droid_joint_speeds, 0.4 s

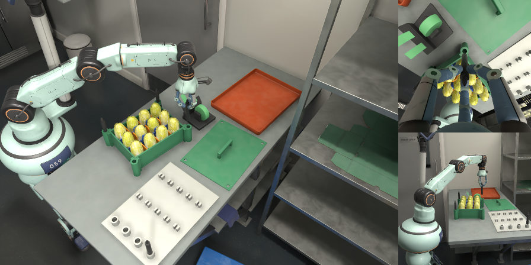R joints -45 50 37 -6 88 119, 470 464 232, 0 0 -100, 28 -96 0, 11, tips 0 -13 146, 11 7 146, -13 7 146. Torso joints 281. Base. Camera 1125 -289 1152, -42 53 -74, 78 62 1

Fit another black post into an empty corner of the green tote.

[0.01, -0.02, 0.15, 0.00, -0.15, 0.01, 1.00, 0.000, 0.000, 0.000, 0.000, 0.000, 0.000, 0.000, 0.000, 0.000, 0.000, 0.000, 0.000, 0.000]
